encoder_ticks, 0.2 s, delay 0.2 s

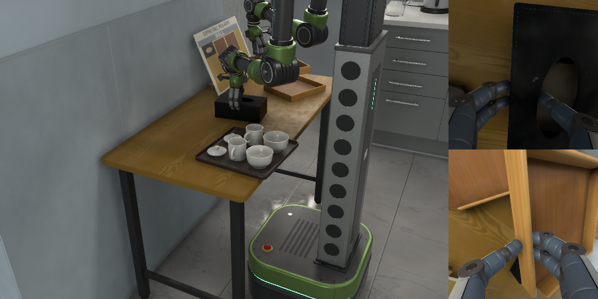R joints 22 3 105 -2 -103 -164, 395 -326 191, -45 35 -82, -65 50 57, 3, tips 0 -9 144, 12 11 146, -12 11 147. L joints -35 -4 93 32 -63 123, 378 -48 68, 0 0 -100, 12 -99 0, 32, tips 0 25 145, 12 -24 147, -12 -24 147. Torso joints 725. Base. Camera -438 1542 826, 43 -77 -48, -88 -47 -3
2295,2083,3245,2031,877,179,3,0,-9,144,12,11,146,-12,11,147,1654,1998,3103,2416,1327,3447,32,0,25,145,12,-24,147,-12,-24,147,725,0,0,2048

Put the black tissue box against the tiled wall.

2296,2087,3241,2032,871,178,0,0,9,136,12,-12,133,-12,-11,135,1653,1999,3094,2419,1335,3442,13,0,18,143,12,-19,146,-12,-19,146,725,0,0,2048
